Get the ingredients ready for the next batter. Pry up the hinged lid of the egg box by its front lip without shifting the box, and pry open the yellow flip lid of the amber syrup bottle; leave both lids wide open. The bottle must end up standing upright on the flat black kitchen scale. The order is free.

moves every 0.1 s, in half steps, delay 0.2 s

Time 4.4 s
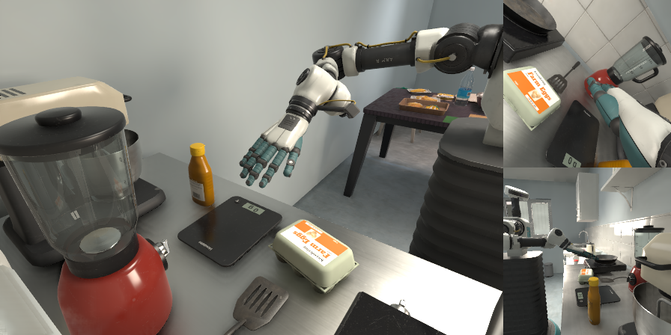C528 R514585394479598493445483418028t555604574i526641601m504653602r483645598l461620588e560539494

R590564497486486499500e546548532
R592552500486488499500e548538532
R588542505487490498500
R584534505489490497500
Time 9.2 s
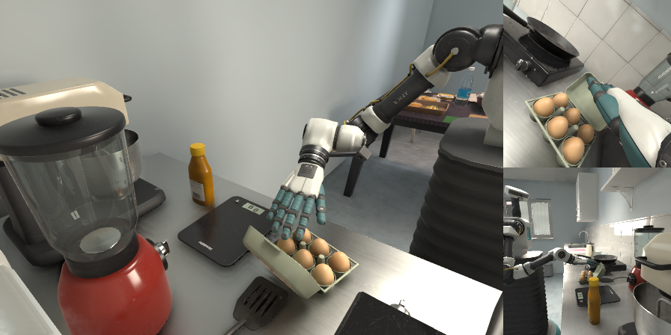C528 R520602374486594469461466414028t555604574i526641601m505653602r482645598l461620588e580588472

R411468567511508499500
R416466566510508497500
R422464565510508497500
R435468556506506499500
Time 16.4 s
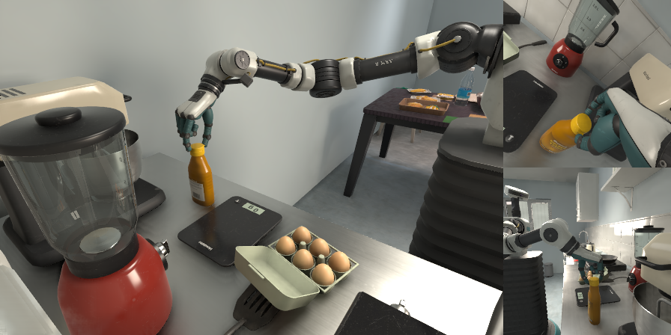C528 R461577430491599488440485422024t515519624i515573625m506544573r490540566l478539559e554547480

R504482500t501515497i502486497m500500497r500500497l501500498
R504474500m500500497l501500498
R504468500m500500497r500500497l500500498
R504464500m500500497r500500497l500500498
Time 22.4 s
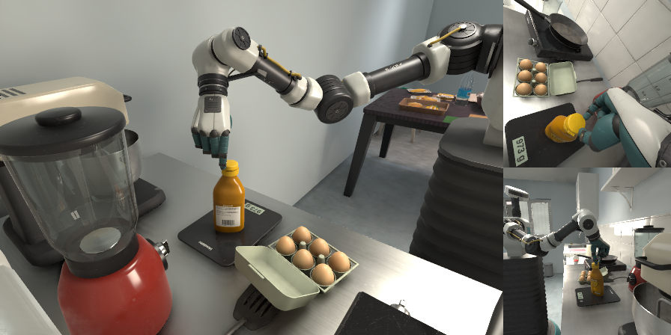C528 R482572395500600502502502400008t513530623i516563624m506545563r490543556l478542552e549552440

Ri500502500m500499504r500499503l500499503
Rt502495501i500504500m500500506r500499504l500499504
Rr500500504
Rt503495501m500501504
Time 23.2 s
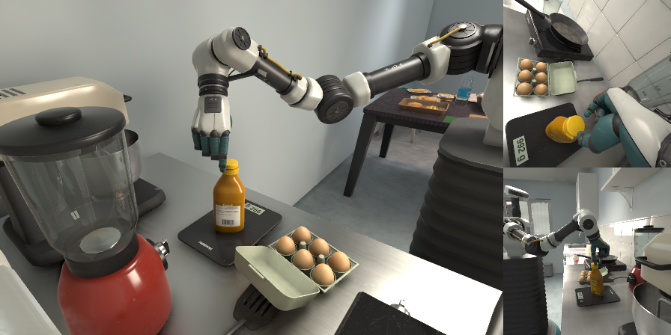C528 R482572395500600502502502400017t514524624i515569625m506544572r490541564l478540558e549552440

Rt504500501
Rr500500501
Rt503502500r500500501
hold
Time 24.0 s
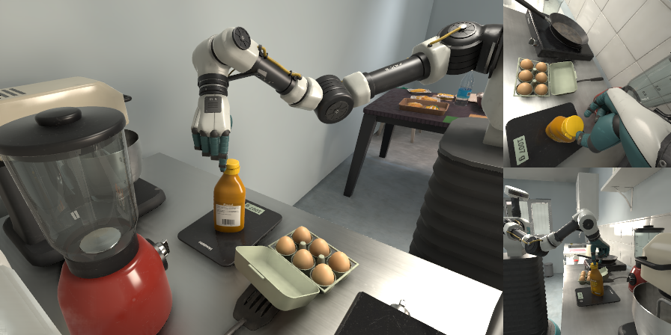C528 R482572395500600503502503400017t516524625i515569625m507544574r490540566l479539560e549552440

Rt502502500
hold
Rt501502500
hold
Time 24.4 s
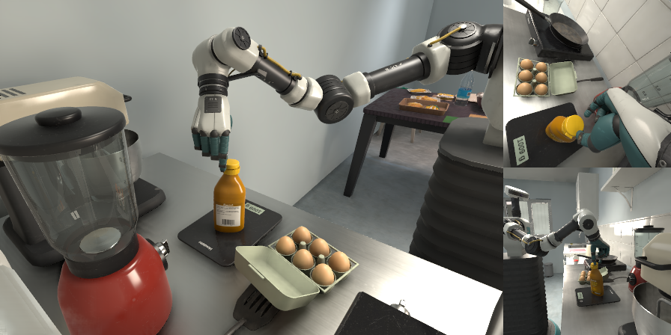C528 R482572395500600503502503400016t516525624i515569625m507544574r490540566l479539560e549552440

hold
hold
Rt502501501
hold
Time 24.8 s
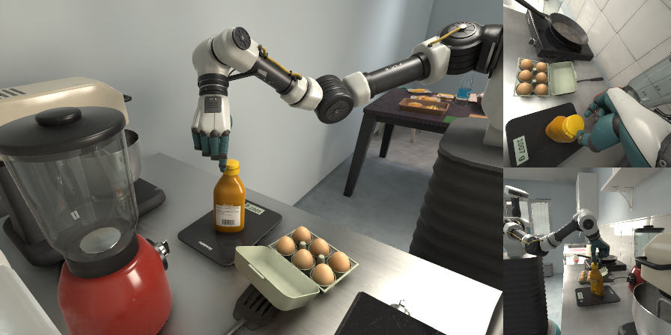C528 R482572395500600502502502400015t515526624i515569625m507544574r490540566l479539560e549552440

Rt502500501
hold
Rt502499500
hold
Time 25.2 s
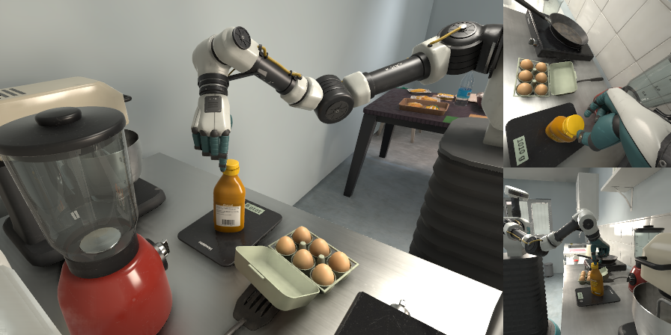C528 R482572395500600502502502400015t515526625i515569625m507544574r490540566l479539560e549552440

hold
hold
R506504499t502498500i499501500
R509498504t503484500i500513500
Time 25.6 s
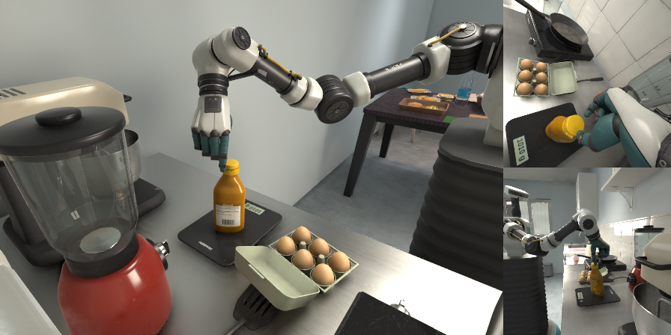C528 R482572395500600502502502400016t515526624i515569625m507544574r490540566l479539560e549552440

R514490508t503481499i500514500
R515492510t503480499
R513496511t502487499i500504500
R511504507t499500500
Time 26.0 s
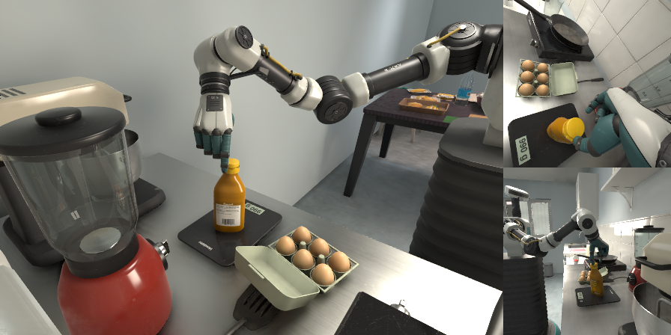C528 R483571395500600502502502400036t517511624i515581625m507544574r490540566l479539560e549553441

R506510503t498505501
R504518500t498507501
R503520501t499506500i500494500
R504514500t499511500i500488500
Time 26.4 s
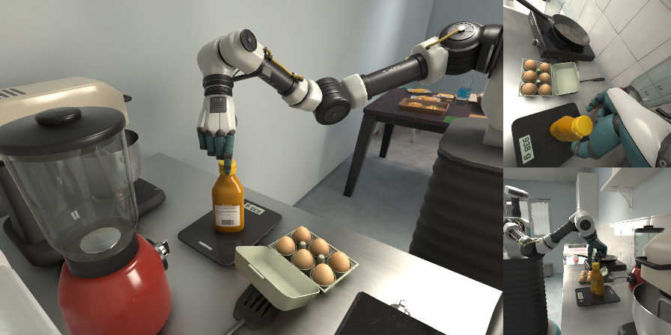C528 R484574397500600502502502400040t516509624i515583625m507544574r490540566l479539560e550555445

Rt499511500i500488500
Rt500510500i500488500
Rt500509500i500493500
Rt500509500
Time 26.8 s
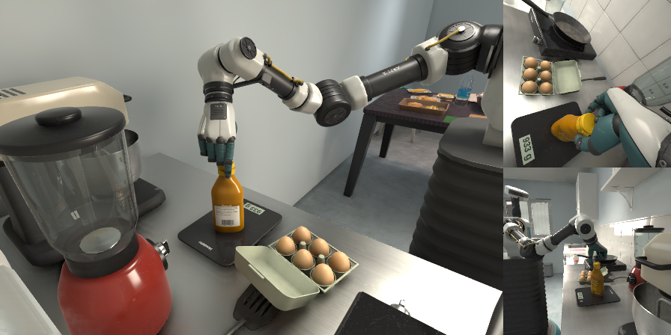C528 R484576396500600502502502400024t515519624i515572625m507544574r490540566l479539560e550556446

Rt500499500
R503498501t500507498i501488497m500499499r500500499l500500499
Rt501516496i502480495m500500497r500500497l500500497
Rt502522494i503477493m500500497l501500497
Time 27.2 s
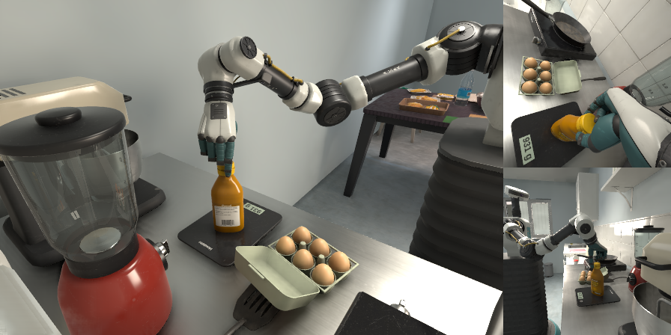C528 R484576396500600502502502400019t515522625i515569626m507544574r490540566l479539560e550556446

Rm500500497r500500497
Rm500500497r500500497l501501497
Ri503484494m500500497
Rt498512497i502487496m500500497r500500497
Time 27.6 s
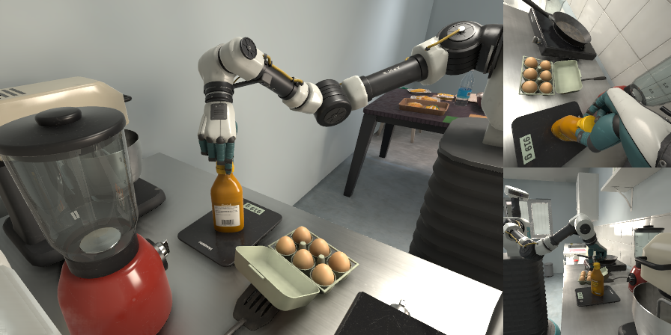C528 R484576397500600502502502400008t518528623i516560624m507544570r490540563l479539557e550556446

Rt498507499i501492498m500500497r500500497l500500498
Rt498504499i501495499m500500497l500500498
Rt498506499i501494498m500500497r500501497l500500498
R499498498t498507499i501492498m500500497l500501498
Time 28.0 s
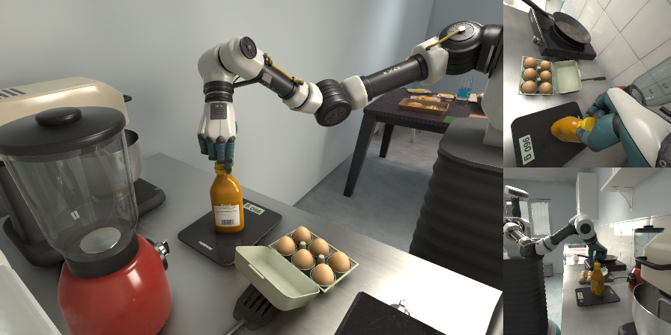C528 R484576396500600502502502400006t518530623i516558624m507544566r490540559l479540554e550556446

R496498493t498508499m500501498
R494498490t498508498r499501499l500501499
R493498488t498507498l500501499
R495498491t498506499i501494499r499502499l500501500
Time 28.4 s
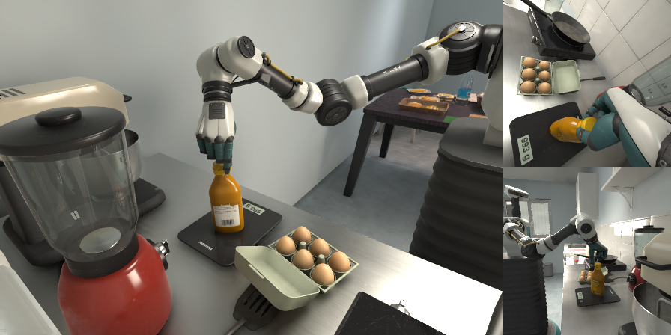C528 R484576396500600502502502400006t518530624i516558625m507544563r490541557l479541551e550555444

Rt498504499i501495499m500500501r500501500
Rt497503500i500496499m500500502r500500502l501499502
Rt497502500m500499504r500499503l501499503
Ri500496499m499499504r500499503l501499503
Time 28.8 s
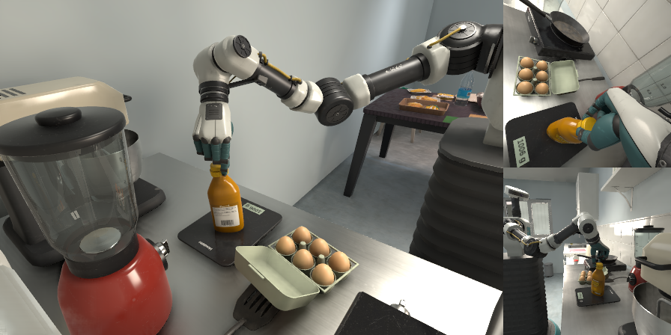C528 R482576394500600502502502400007t518530624i516559626m507545563r490542556l478542551e549554441

Rt498502499i501496499m499499504r500499503l500499503
Ri501497499m500500504r500499503l500499503
Rr500500503
Ri500497499m500500502r500500502
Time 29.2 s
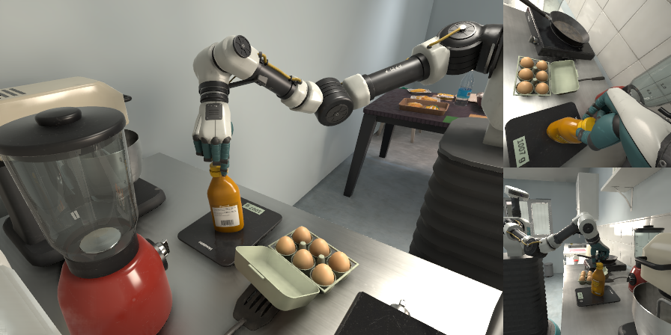C528 R482576394500600502502502400008t518529624i516560626m506543568r490541560l479540555e549554441

R503498501t498501500i500499499m500500502r500500502l501500501
R501498502t497495500i499506500m500500502l501500502
R500498500t497490501i499513500m500500502r500500502l500500502
R498500501t498490500i500514500m500500502r500500502l500500502
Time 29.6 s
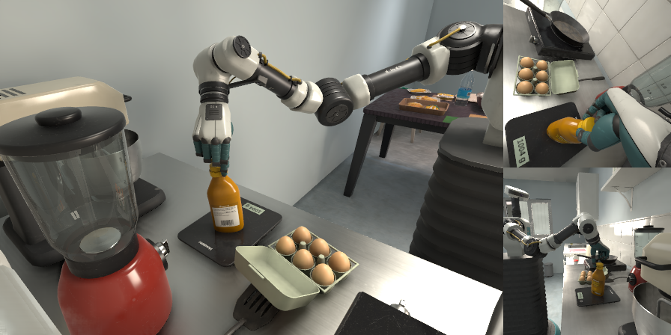C528 R482576394500600502502502400009t517528624i516561626m507543571r490541563l479540557e549554441

R497498499t498491500i500511500
R498496501i500505500m500500502
Rt500499500
R503494501t500501500
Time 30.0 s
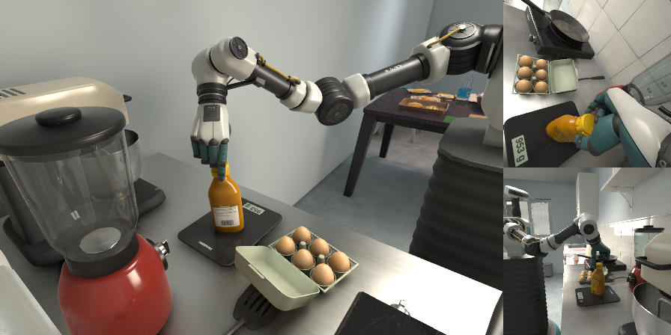C528 R481576394500600502502502400028t515517624i515576626m507544573r490541565l479539559e549553440

R503494501
hold
hold
hold
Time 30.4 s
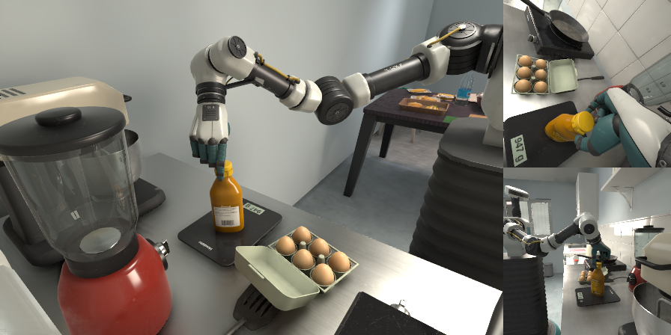C528 R481576395500600502502502400028t515517624i515576626m507543575r490541565l479539559e549553440

hold
hold
hold
R506494503487500501500t500498500i500502500
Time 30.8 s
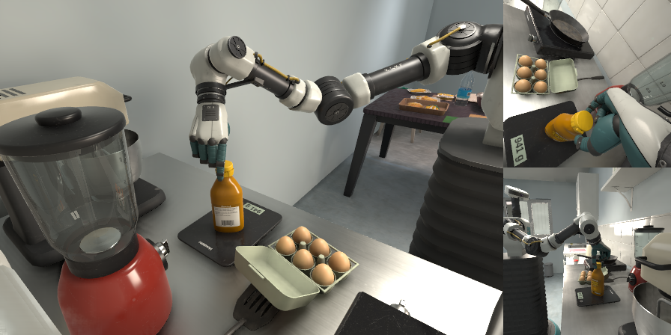C528 R481576394500600502502502400028t515517624i515576626m507543575r490541565l479539559e549553440

R510492506472500500500
R510490510465500499500t500498500
R510488510462500499500
R509486511462500499500
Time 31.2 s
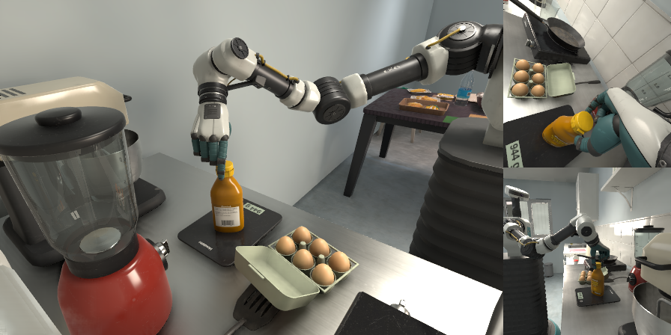C528 R481575395500599487502487401030t515516624i515578626m507543575r490541566l479539559e550555450

R508486509465500499500t500501500i500498500
R506490506477500500500t500506499i500494499m500500499
R504494500488500500500t500501500i500499500
Rt500506499i500494499
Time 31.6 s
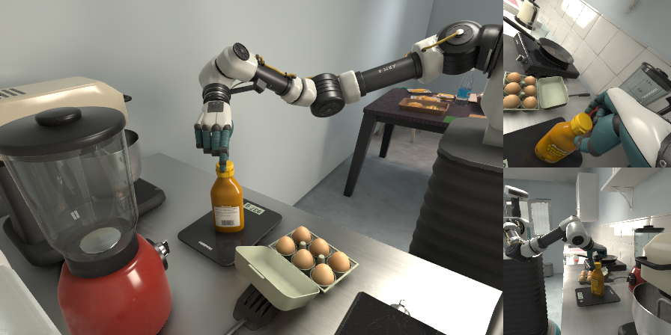C528 R482574396501594467502467406030t515516624i515577626m507543575r490541566l479539559e551555461

Rt500500501i500501500
Rm500500501
Rt500503500i500501500
Rt500505500i500501500
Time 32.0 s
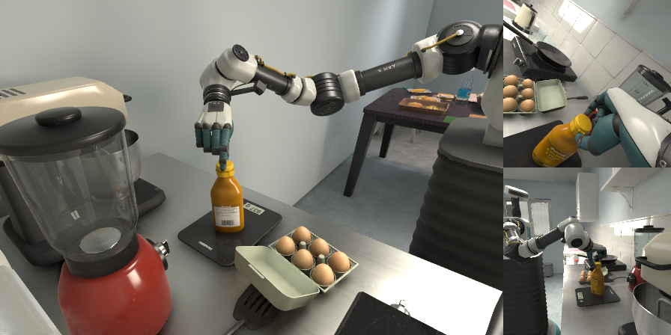C528 R482573395501593464502464407024t515520624i515574625m507543574r490541566l479539559e551555463

Rt500505500
Rt500501500
Rt500504499i500494500m500500499
Rt501510498i501488499m500500497r500500497l500500498
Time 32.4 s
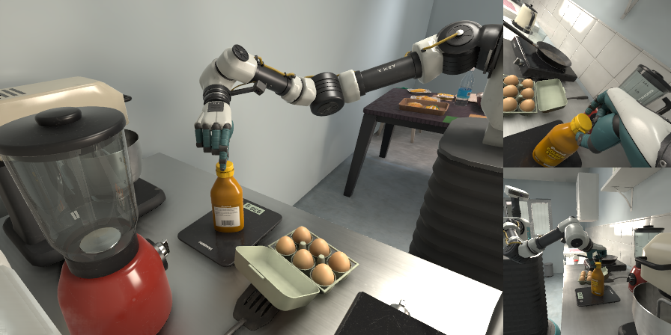C528 R482573395501593464502464407021t515523625i515576625m507543575r490541566l479539559e551555463

Ri501488498l501500497
Rt501506499i501493499m500500497r500500497
R504498500504500500500t501506499i501493499m500500497r500500497l501501498
R503498498509500500500t500507499i501492499m500500497l500500498
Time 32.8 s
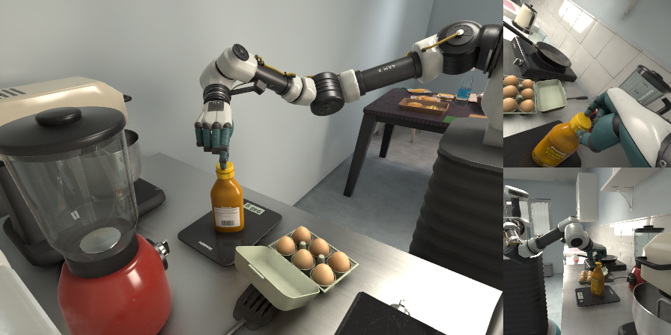C528 R482573395501593464502464407014t515527624i515570625m507544572r490541563l479539557e551555463

R502496496514500501500t500508498i501491498m500500497r500500497l500500498
R504496495516500500500t500510498i501488498m500500497r500501497l500500498
R504498495517500502500t501511497i501487497m500500497l500501498
R504498495519500501500i502486497m500500497r500501498l500501498
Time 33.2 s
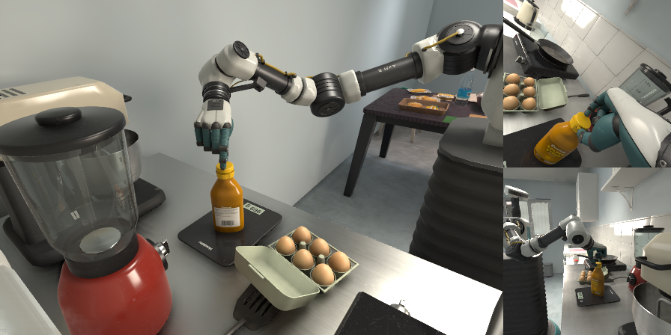C528 R482573395501595470502470405013t515529623i515571625m507544568r490541560l479540555e551555460

R504496495522500501500t501512497i502484496m500500497r500501498l500501498
R505496493524500502500m500501498
R505500493526500506500t501505499i501493498l500501499
R505500493529500511500i500499500m500501499
